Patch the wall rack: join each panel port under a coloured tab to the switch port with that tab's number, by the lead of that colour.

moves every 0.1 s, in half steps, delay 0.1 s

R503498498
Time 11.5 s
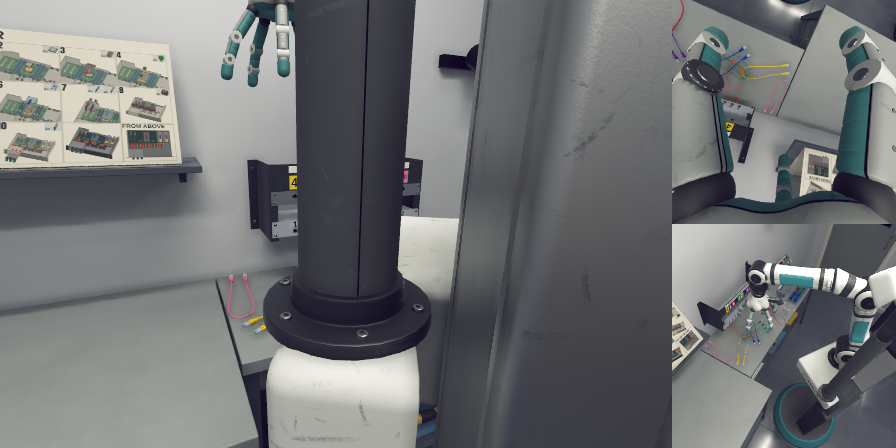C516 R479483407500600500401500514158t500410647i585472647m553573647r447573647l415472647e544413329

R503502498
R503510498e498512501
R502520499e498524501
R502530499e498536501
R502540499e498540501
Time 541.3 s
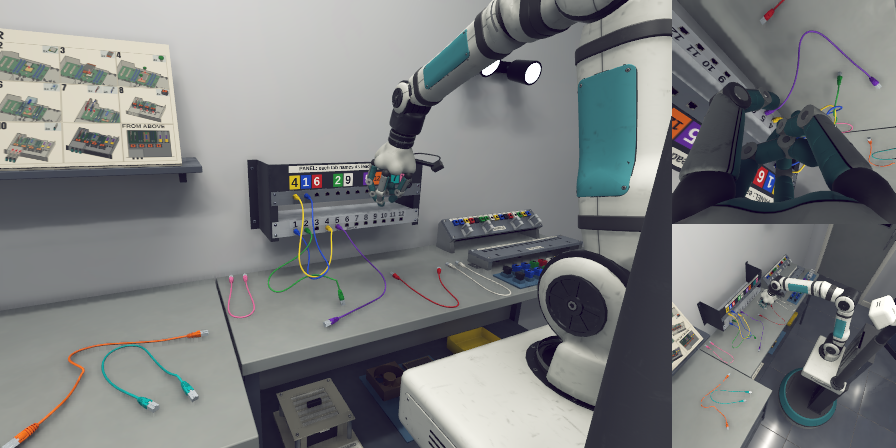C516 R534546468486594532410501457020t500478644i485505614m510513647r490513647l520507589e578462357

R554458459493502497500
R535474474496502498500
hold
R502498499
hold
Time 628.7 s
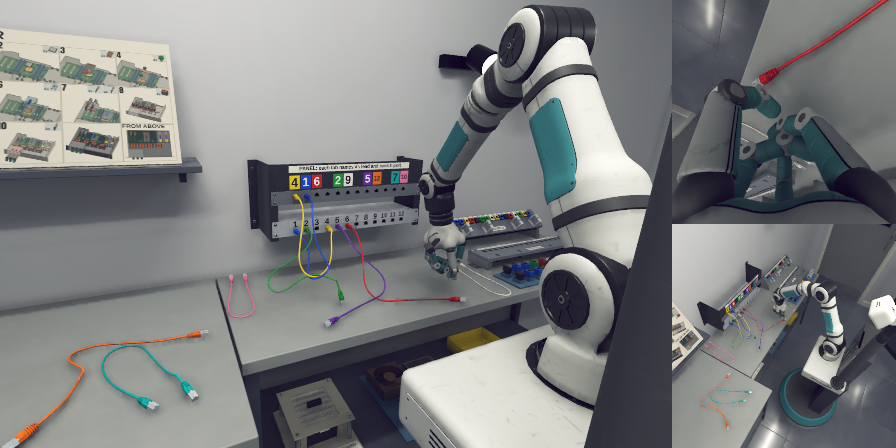C516 R578599469521598500498500600022t500481633i486504624m511516633r489516633l520507593e577474389

Ri497502492
Ri497501492
Ri496501492
Ri496501491
R502500496501500502500i496501491
R509514482500500507500i496501491
R515528468501502512500i496501490
R518534466500502514500
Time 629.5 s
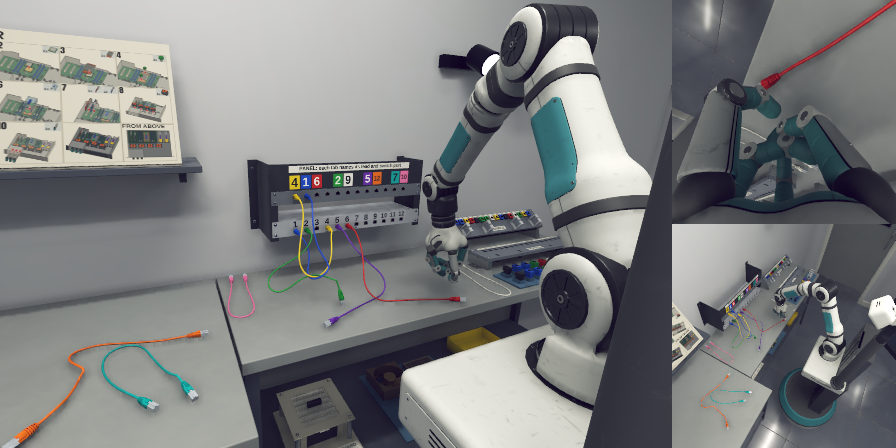C516 R579601466518598500498500600022t500481633i485505616m511516633r489516633l521507590e577474389

R516532470501502512500
R511532481500500507500
R505530489
R502524496
R501518497
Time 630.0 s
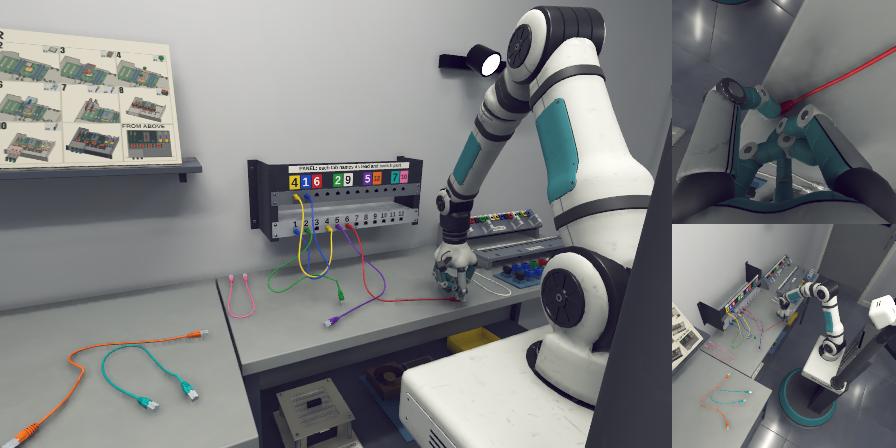C516 R582609461511599500498500600022t500481633i486505615m511516633r489516633l521507589e580474390

R501514497
R501512497501502502500
R500508493501504502500
R501504487500506500500
R499502481500508500500
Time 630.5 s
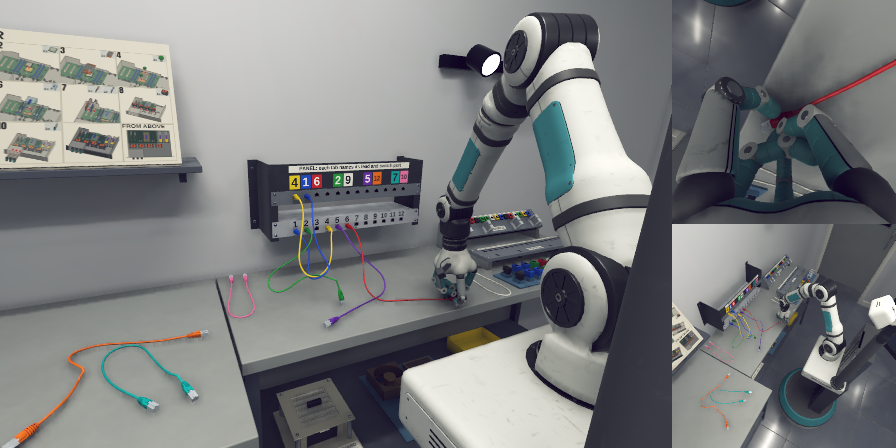C516 R582613460510599500500500600022t500481633i486505615m511516633r489516633l521507589e580476392

R497500478500508500500
R497498478500510500500
R499498477500510500500
R499498477500510500500
R499498477500510500500
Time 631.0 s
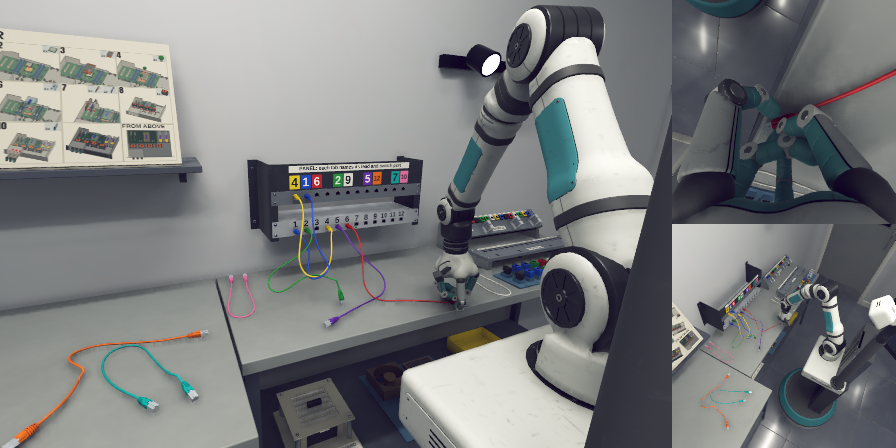C516 R581614455511599499509500600022t500481633i486505615m511516633r489516632l521507589e580474389

R497498478500510500500
R497498478500510500500
R498498482500508500500
R500496490500506500500
R501492497
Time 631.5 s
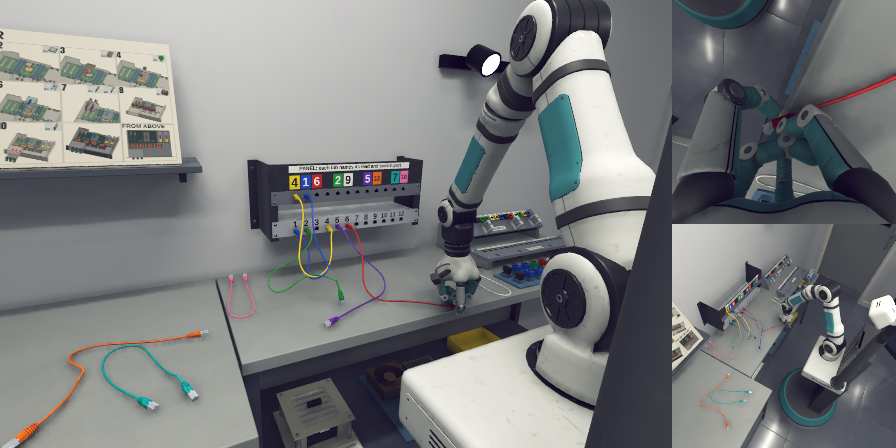C516 R580613450511599499517500598022t500481633i486505615m511516633r489516632l521507589e579472386

R503484501
R502474503
R502464506499500498500
R498458518498500494500
R495452532499502491500
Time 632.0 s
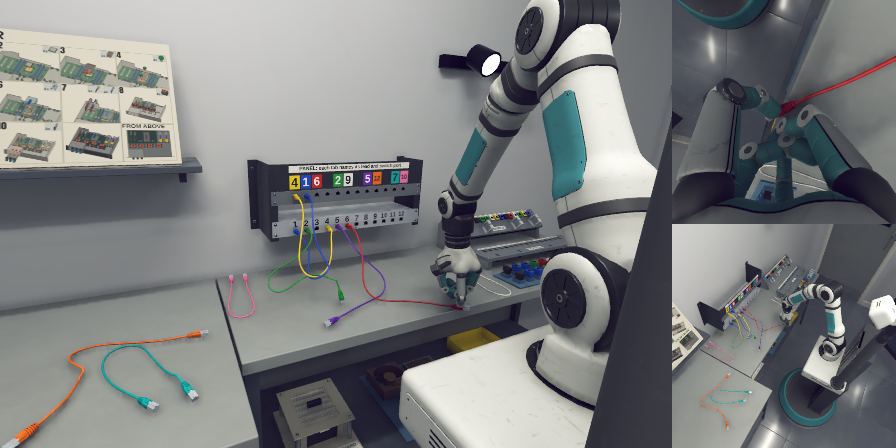C516 R580607451512599498518500598022t500481633i486505615m511516633r489516632l521507589e580471384

R495452539497502488500
R495454539497502488500
R498472526499502491500
R501488509
hold
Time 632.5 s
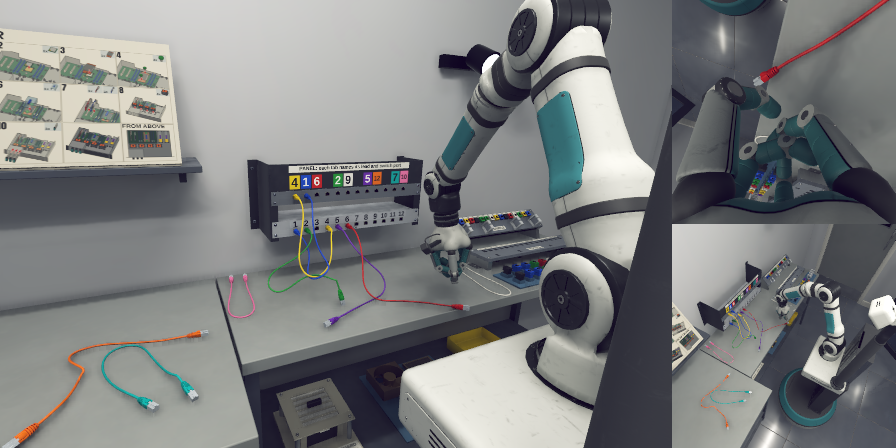C516 R579597460520598496520500598022t500481633i486505615m511516633r489516632l521507589e577471384

hold
hold
hold
hold
R505516482501502509500
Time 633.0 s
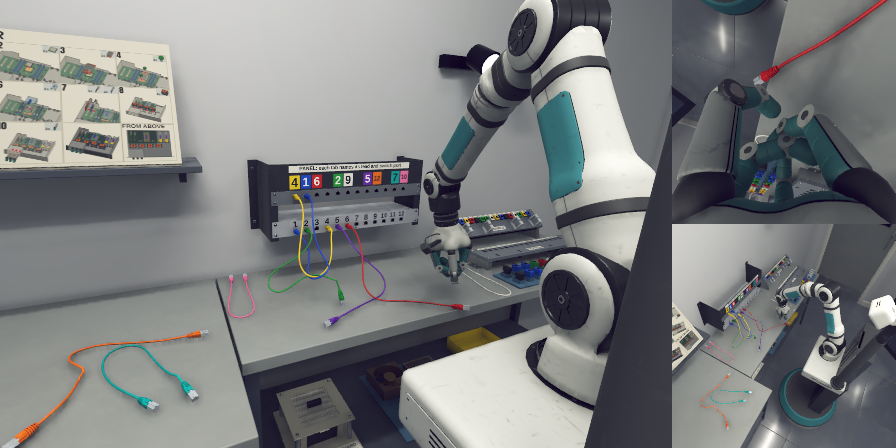C516 R579597460521598496520500598022t500481633i486505615m511516633r489516632l521507589e577471384

R508532468503504515500
R509536463504504517500
R506534467505502514500
R506532477502502511500
R503530486502502506500
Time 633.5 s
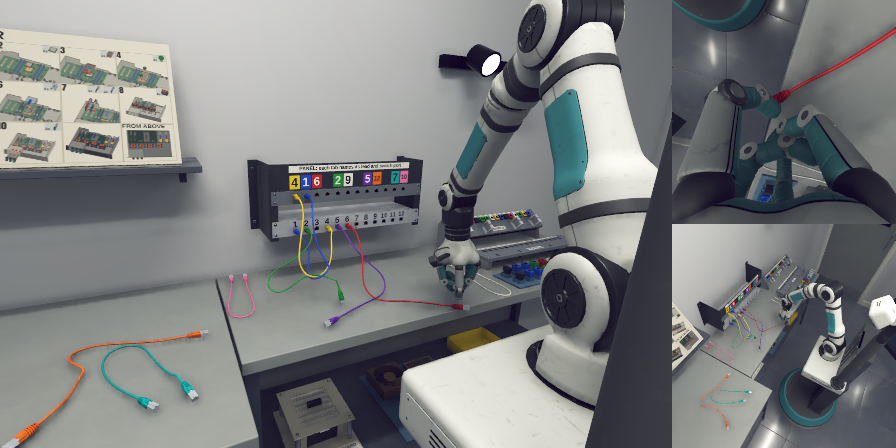C516 R580606452509600498523500597022t500481633i486505615m511516633r489516632l521507589e580470383

R503526493
R502522496501500502500
R502516499
R502512499
R501510497
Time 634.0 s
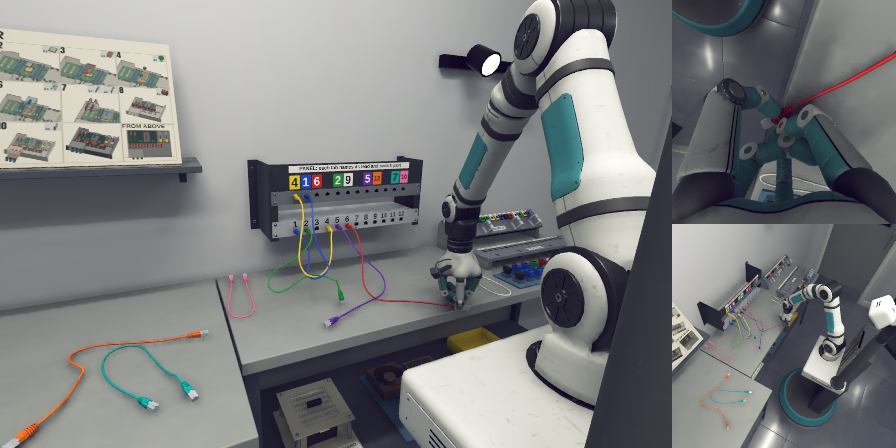C516 R580612451507600498523500597022t500481633i486505615m511516633r489516632l521507589e580472386

R500508493501502502500
R495504486501504504500
R495500482501506504500
R494500477501508504500
R494500477502508506500
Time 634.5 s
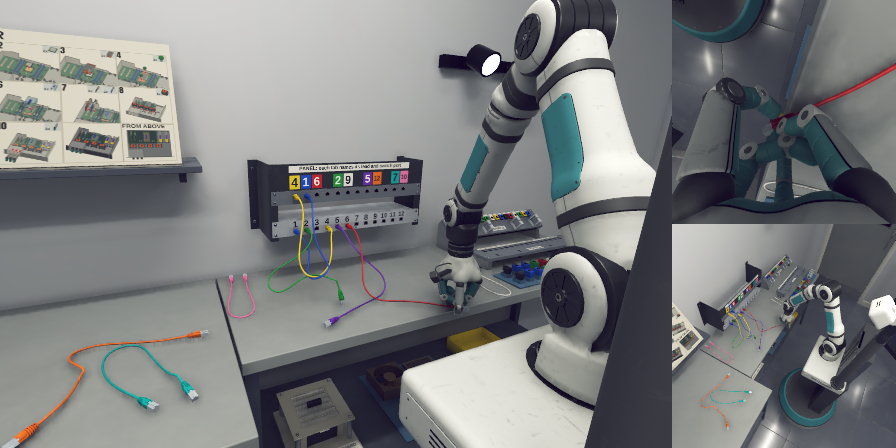C516 R580614449505600499526500597022t500481633i486505615m511516633r489516632l521507589e581472386

R494498477502506506500
R495498479502506506500
R497496488
R499494496
R502488499
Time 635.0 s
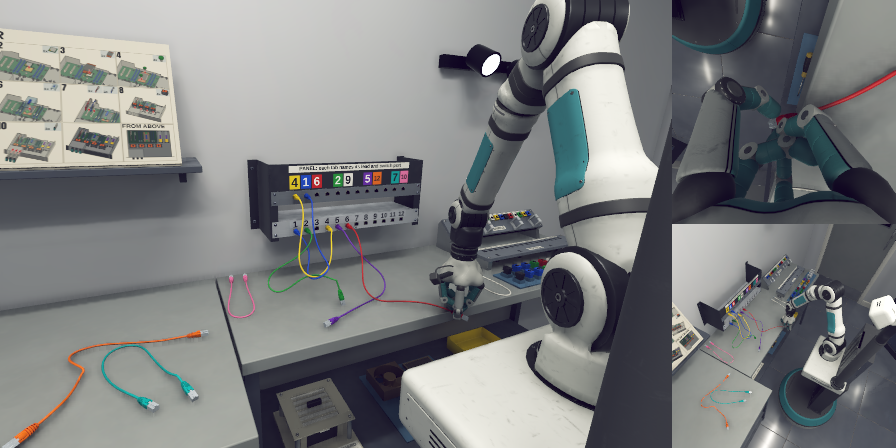C516 R578613444500600500531500595022t500481633i486505615m511516633r489516632l521507589e581470382

R503480501
R502470506499502498500
R501462512498502494500
R501458523497500488500
R500456536494502480500
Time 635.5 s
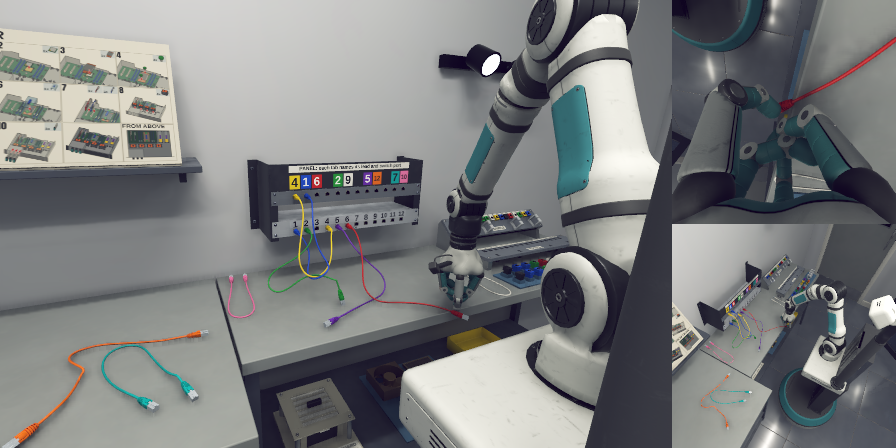C516 R578607446503600499532500595022t500481633i486505615m511516633r489516632l521507589e581469379

R501454545492502477500
R501458545492502477500
R502474528494502485500
hold
hold
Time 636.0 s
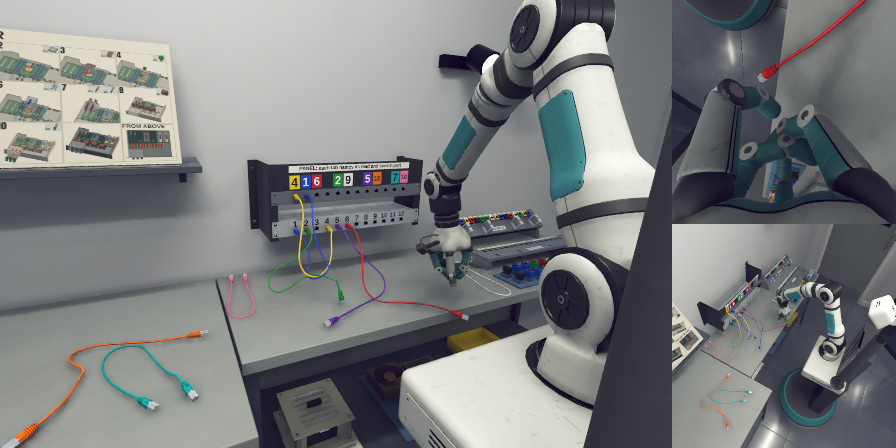C516 R578597456520598493534500594022t500481633i486505615m511516633r489516632l521507589e577470383

hold
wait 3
R500498500
R499498503 B498500500
R499498506 B497500500
R497498507 B495500500
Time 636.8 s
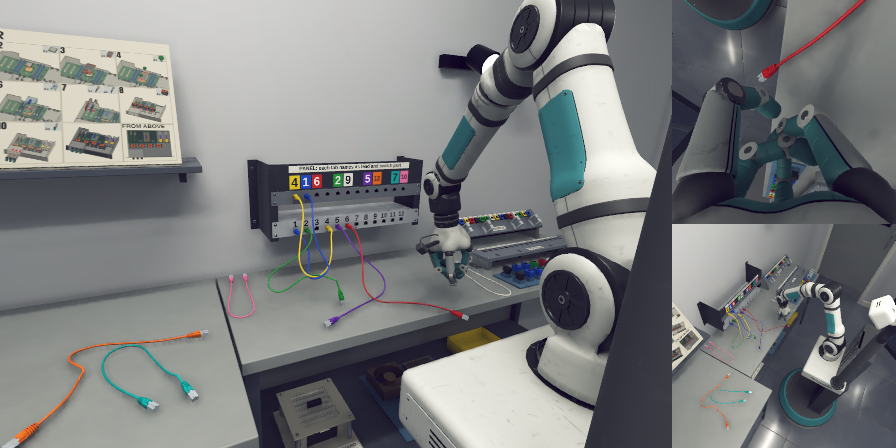C516 R578597456520598493534500594022t500481633i486505615m511516633r489516632l521507589e577471383

R495498511 B493500500
R495500513 B491500500
R494498516 B490500500
R492498517 B489500500
R490498521 B487500500
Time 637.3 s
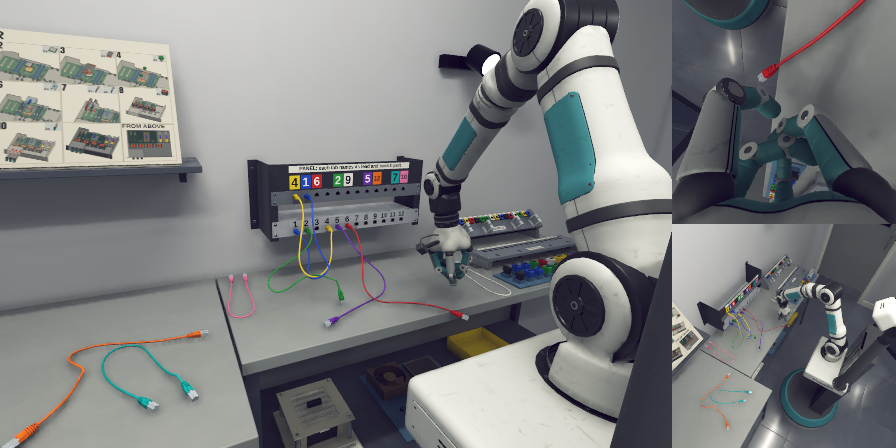C516 R578597456520598493534500594022t500481633i486505615m511516633r489516632l521507589e578472382

R490500524 B486500500
R491500526 B485500500
R489498527 B485500500
R489498527 B484500500
R487498528 B484500500
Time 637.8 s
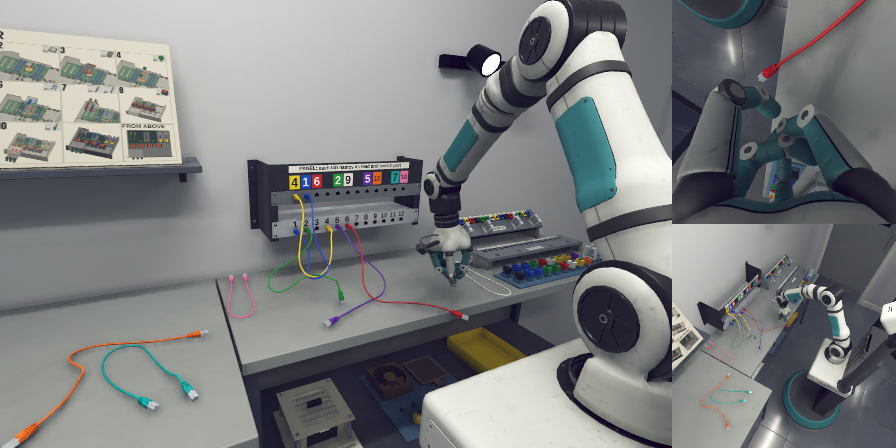C516 R578597456520598493534500594022t500481633i486505615m511516633r489516632l521507589e580475380

R487498528 B483500499
R487498528 B483500499
R487498528 B484500500
R487498528 B484500500
R489500527 B485500500
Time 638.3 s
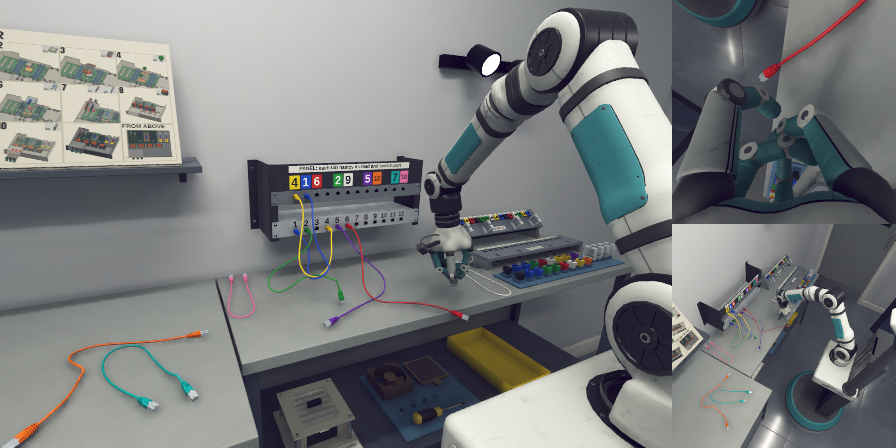C516 R579597456520598493534500594022t500481633i486505615m511516633r489516632l521507589e582479377

R490500524 B485500500
R491498523 B486500500
R492498520 B487500500
R493498519 B489500500
R492500517 B490500500
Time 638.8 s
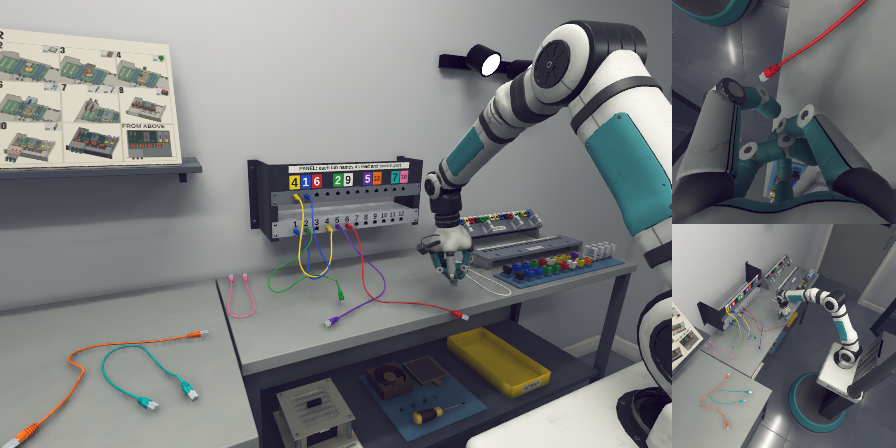C516 R579597455520598493534500594022t500481633i486505615m511516633r489516632l521507589e584483374

R494498516 B491500500
R495498511 B493500500
R497498507 B495500500
B497500500
R499498503 B498500500
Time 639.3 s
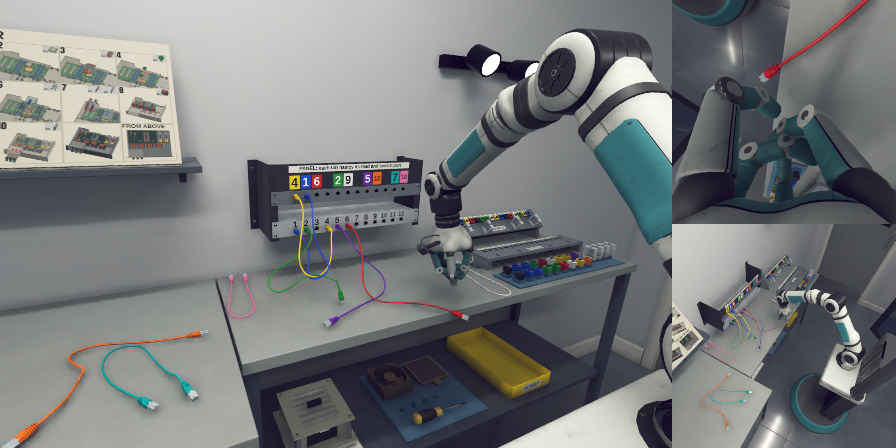C516 R579597455520598493534500594022t500481633i486505615m511516633r489516632l521507589e584485373

hold
R502498499
hold
hold
R500500493512504499500
R501500487525506498500
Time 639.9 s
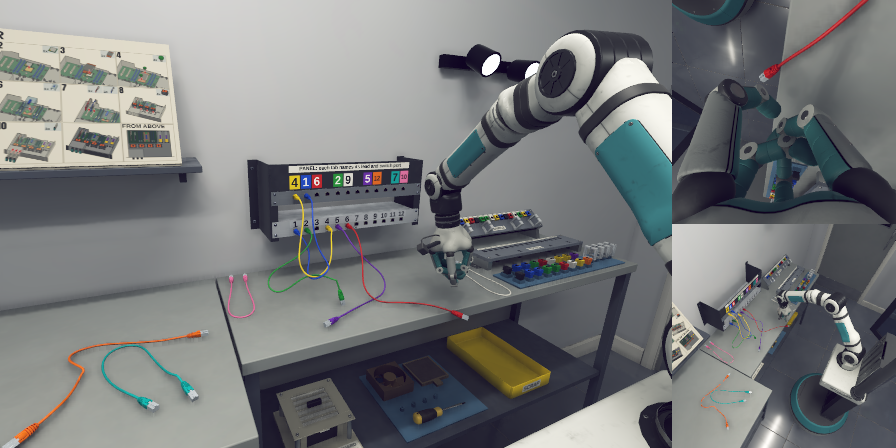C516 R579597455520598493534500594022t500481633i486505615m511516633r489516632l521507589e585486373

R500500483531508496500
R500500483531508496500
R499502484529508497500
R500502486530508499500
R500502486530508499500
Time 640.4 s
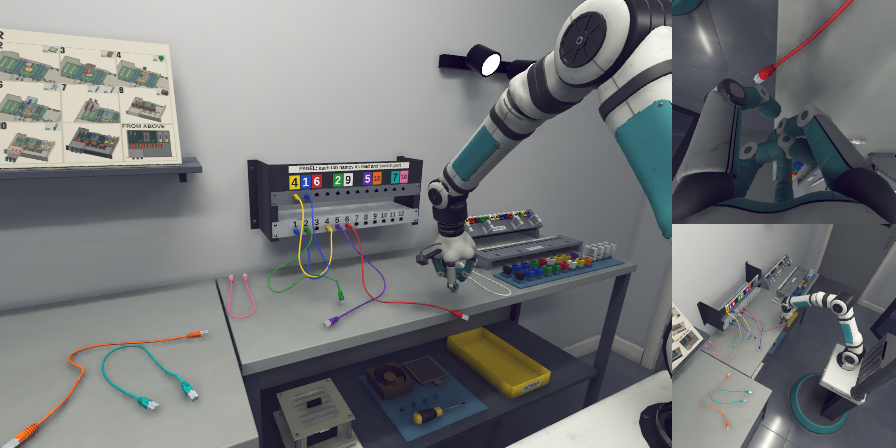C516 R579598453523596516540476588022t500481633i486505615m511516633r489516632l521507589e584477363

R500500483529508497500
R500502483531508496500
R500502483531510496500
R500502486529510497500
R500502486529508497500
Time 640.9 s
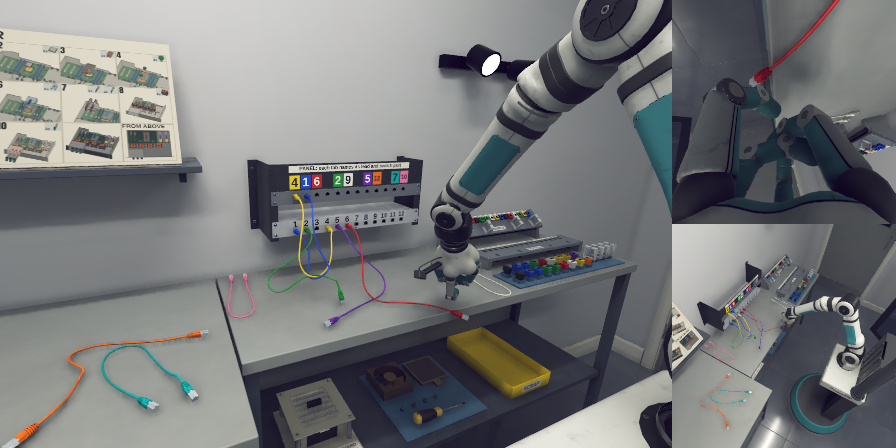C516 R579599449528587540545451575022t500481633i486505615m511516633r489516632l521507589e584472355

R500504486530508499500
R500502486532508498500
R501502487531508496500
R501502487529508497500
R500500493519506499500
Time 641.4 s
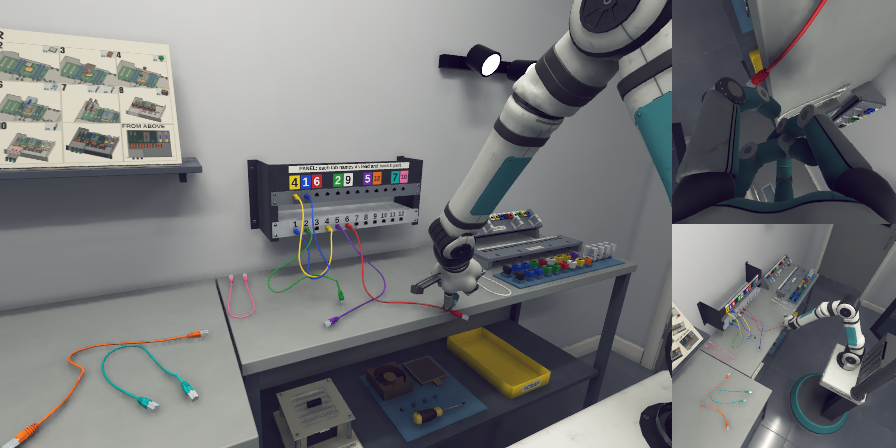C516 R578599446533573560548432555022t500481633i486505615m511516633r489516632l521507589e581472353

R501498497
hold
hold
hold
R497518492500498500500
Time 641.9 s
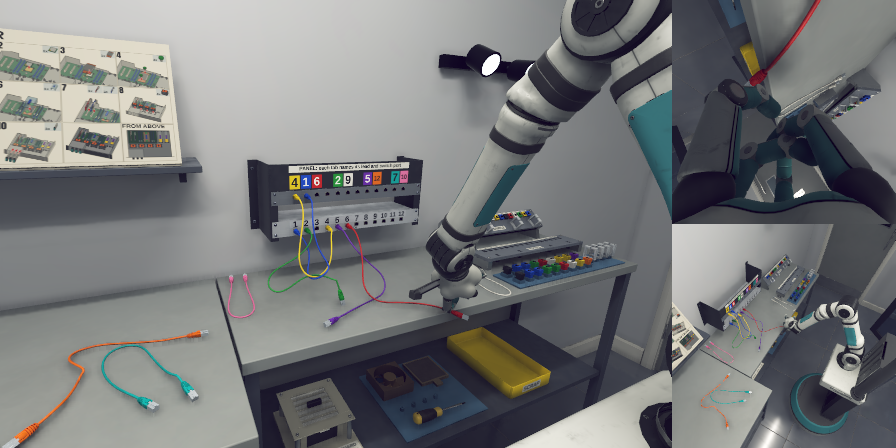C516 R578599445535567565549428548022t500481633i486505615m511516633r489516632l521507589e579472353

R494538485502496499500
R492548481501496497500
R492544484499496498500
R498532494500496500500
R507522507
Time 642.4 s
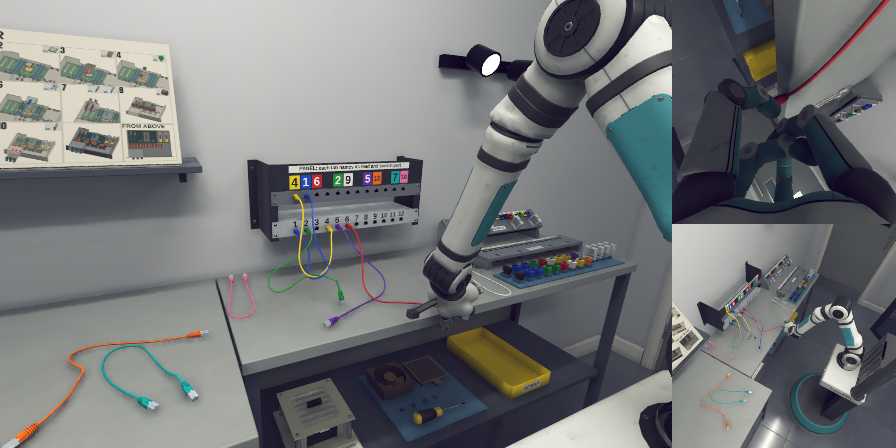C516 R576610442534567566547427550022t500481633i486505615m511516633r489516632l521507589e575476358

R510514515
R509512513
R507508510
R507508507
R507506507
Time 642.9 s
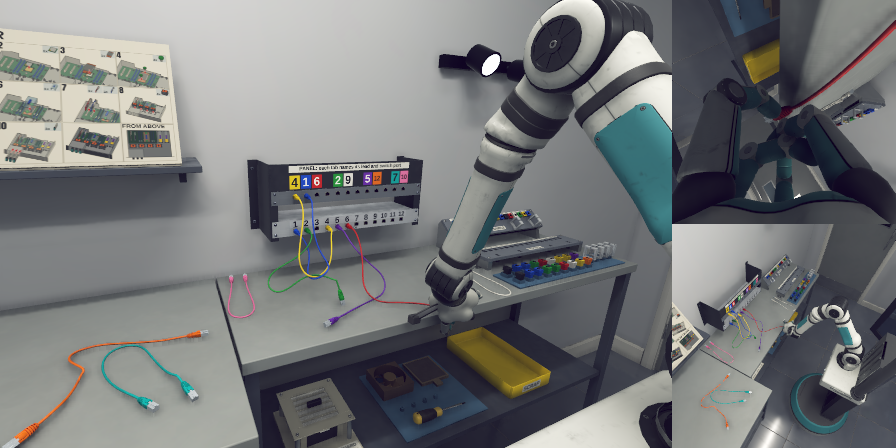C516 R578613445534567566546427550022t500481633i486505615m511516633r489516632l521507589e575480363

R507506507
hold
hold
hold
Rt500510508m495493501r505493501
Rt500514503
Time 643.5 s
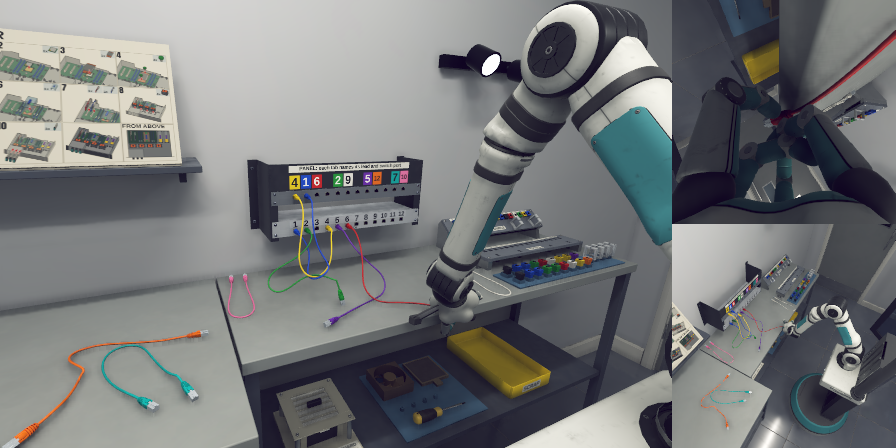C516 R579615447534567566547427550022t500481633i486505615m511516633r489516632l521507589e575481364

Rt500520494m495493501r505493501
Rt500524483m494491498r505492499
Rt500525481m494491496r504491499
Rt500522482m494490494r502487496
Rm494487492
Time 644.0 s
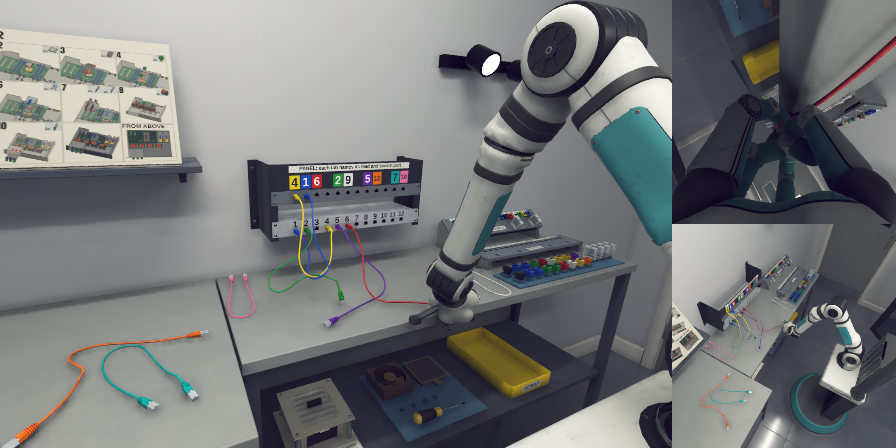C516 R578615447534567566547427550005t500499634i486505615m506512638r493516640l521507589e575481364

Rr503490494
Rr503490494
hold
Rm495488491
hold
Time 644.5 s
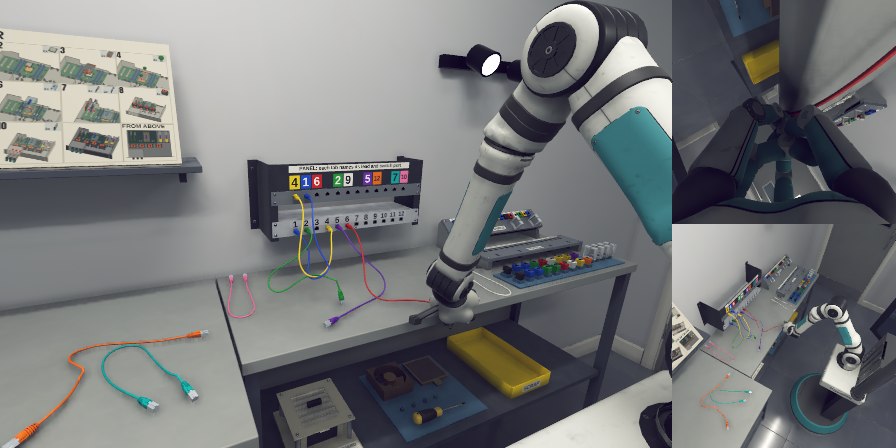C516 R578615447534567566547427550002t500502634i486505614m505511638r491511639l521507589e575481364

hold
hold
hold
Rl499499504
R500498500
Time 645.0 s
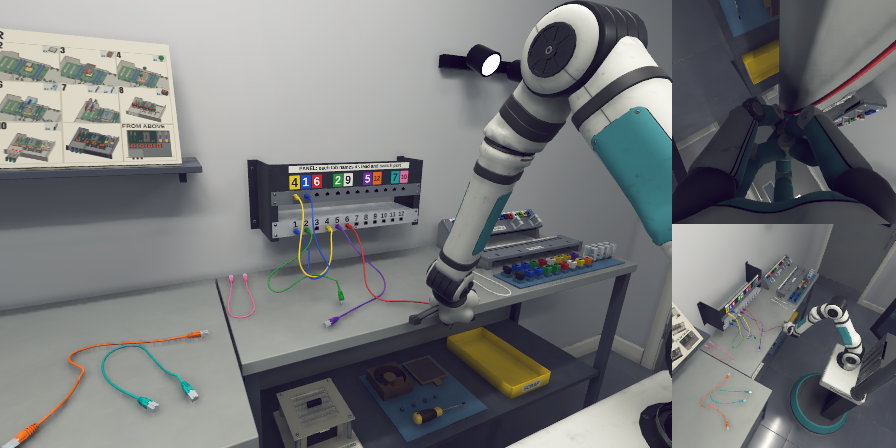C516 R578615447534567566547427550003t500502634i486505614m505511638r491511639l521508589e575481364

R500494500
R499492498
R499490498
R499488498
R497482499
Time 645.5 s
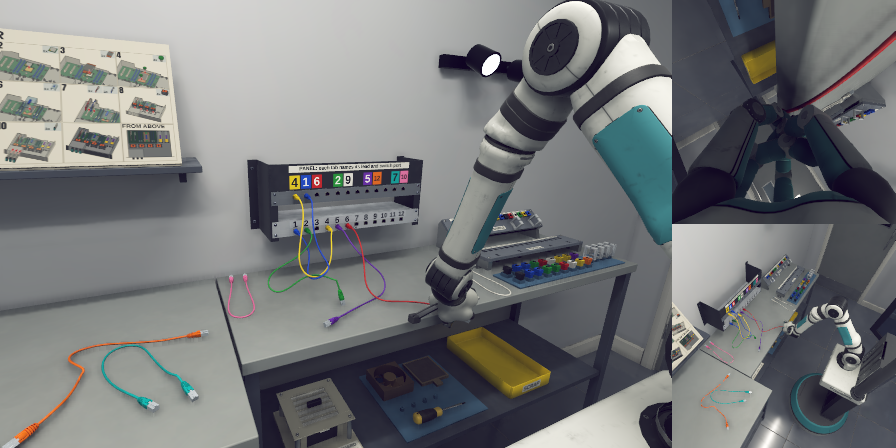C516 R578614447534567566547427550002t500502634i486505614m505511637r491510639l521507589e575480364

R496478498
R494476499
R496482498
hold
R502496499
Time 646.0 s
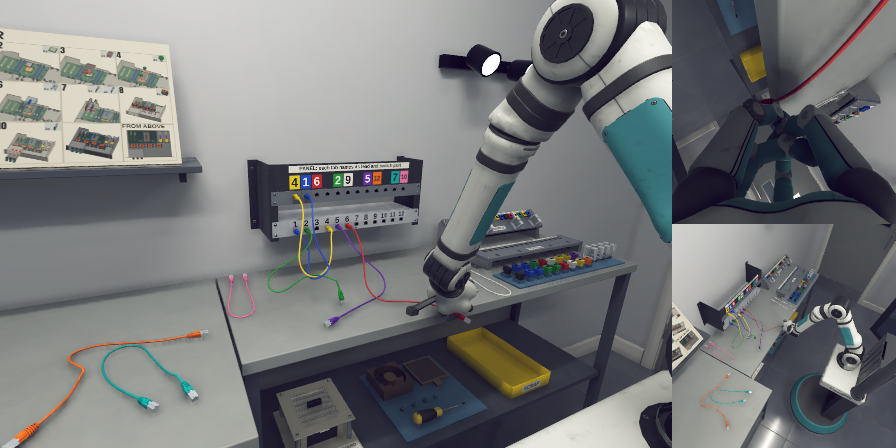C516 R576609447534567566547427550003t500502634i486505614m505511637r491510639l521507589e576478360

hold
hold
hold
R507464496t500500496i512496516m497492497r507493495l488496530
R512434492t500489499i566478539m500496495r504496493l437479563
